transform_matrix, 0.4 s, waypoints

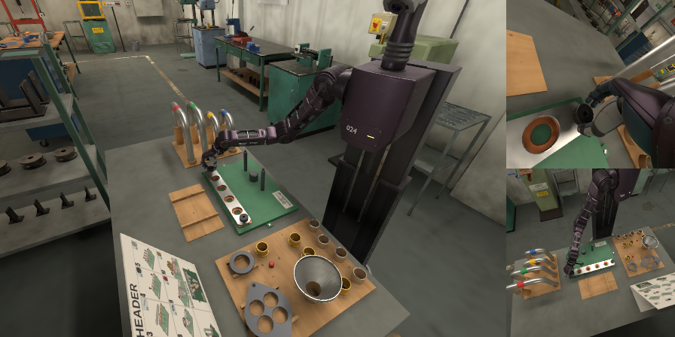R 332 -579 45, -1 0 -100, 41 -91 -1, 37, tips 10 13 105, 20 63 105, 5 63 105, -9 34 55, -18 32 50. Base. Camera 785 266 741, -53 -60 -60, -76 65 1
matrix: 0.913 0.408 -0.006 0.332 0.408 -0.913 0.004 -0.579 -0.004 -0.006 -1.000 0.045; gripper: 0.037; thumb: 0.010 0.013 0.105; index: 0.020 0.063 0.105; middle: 0.005 0.063 0.105; ring: -0.009 0.034 0.055; little: -0.018 0.032 0.050
base: 0.000 0.000 0.000

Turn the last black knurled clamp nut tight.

matrix: 0.893 0.450 -0.006 0.320 0.450 -0.893 0.006 -0.568 -0.003 -0.008 -1.000 0.046; gripper: 0.035; thumb: 0.012 0.015 0.105; index: 0.021 0.062 0.105; middle: 0.006 0.063 0.105; little: -0.018 0.032 0.051
